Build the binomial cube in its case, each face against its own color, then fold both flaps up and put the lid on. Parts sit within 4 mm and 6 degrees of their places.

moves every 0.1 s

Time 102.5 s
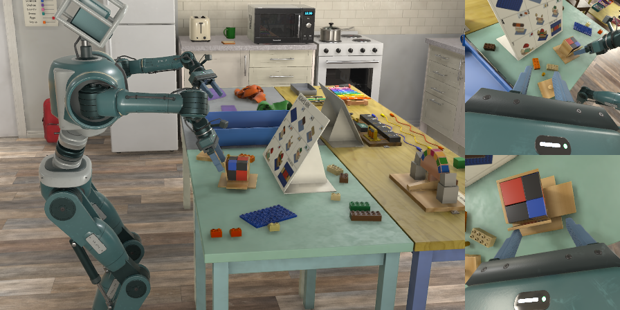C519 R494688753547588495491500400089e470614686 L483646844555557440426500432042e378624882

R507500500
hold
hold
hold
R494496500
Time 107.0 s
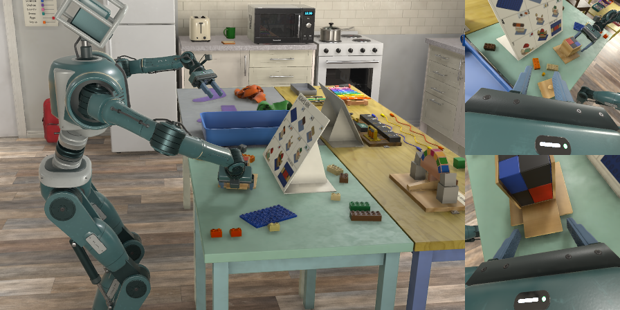C519 R506702734507571570600500490092e454630648 L483646844555557440426500432042e378624882

hold
hold
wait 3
R500499499
hold
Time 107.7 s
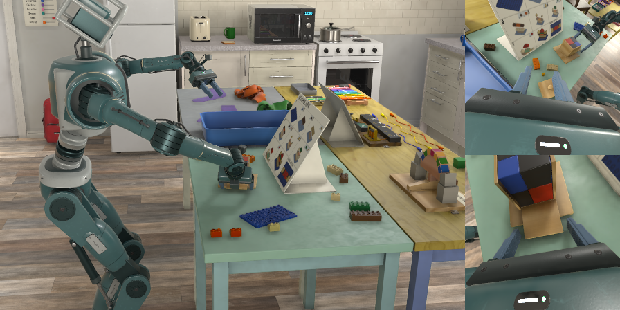C519 R506702734507571570599500490092e454630648 L483646844555557440426500432042e378624882

hold
hold
R500500500501500500481
hold
hold
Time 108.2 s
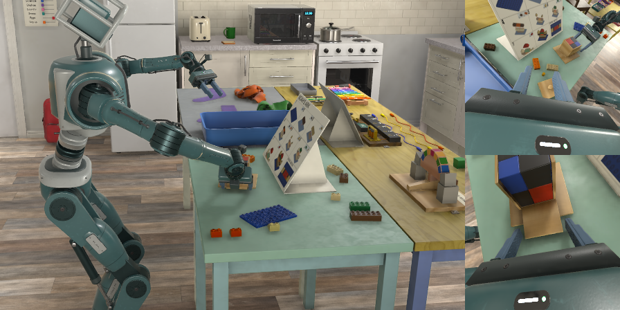C519 R506702734507570571599500490082e454630648 L483646844555557440426500432042e378624882

hold
hold
R500500500500500500497
R500497500499500500500
R500491499498501500496
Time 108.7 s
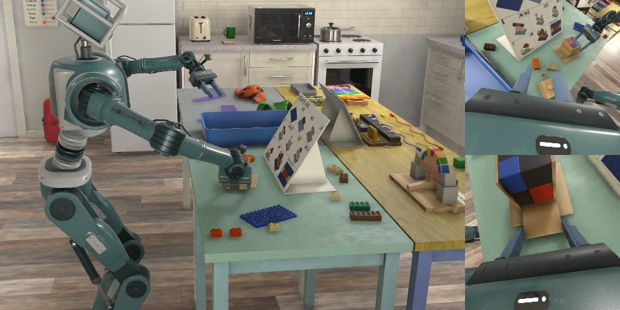C519 R506702734507571571599500490074e454630648 L483646844555557440426500432042e378624882

R500486500497501500509
R501483502496500500500
R500484504495500500500 L500500500
R500487506494500501500
